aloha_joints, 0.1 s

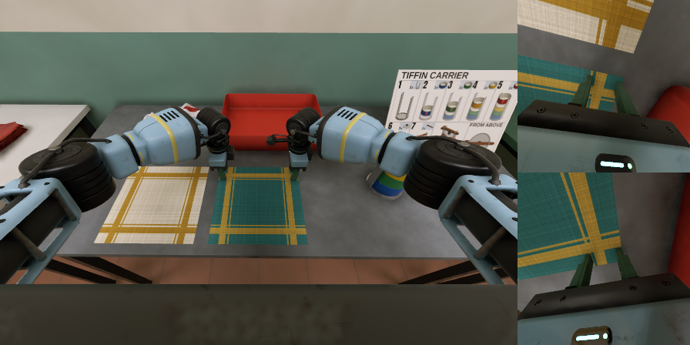R joints 95 15 -93 59 -100 76 -44, 592 -119 13, 0 0 -100, 100 0 0, 42. L joints 93 15 -89 59 -103 78 -46, 594 123 13, 1 1 -100, 100 -1 1, 41. Torso joints 454. Base. Head 0 52. Camera 159 0 563, 62 0 -79, 0 -100 0
[1.625, 0.270, -1.560, 1.030, -1.799, 1.359, -0.795, 0.37, 1.654, 0.266, -1.621, 1.034, -1.745, 1.330, -0.776, 0.38, 0.454, 0.000, 0.000, 0.000, 0.001, 0.906]

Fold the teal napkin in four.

[1.624, 0.265, -1.560, 1.018, -1.799, 1.355, -0.801, 0.37, 1.651, 0.258, -1.625, 1.021, -1.748, 1.328, -0.779, 0.36, 0.454, 0.000, 0.000, 0.000, 0.002, 0.906]
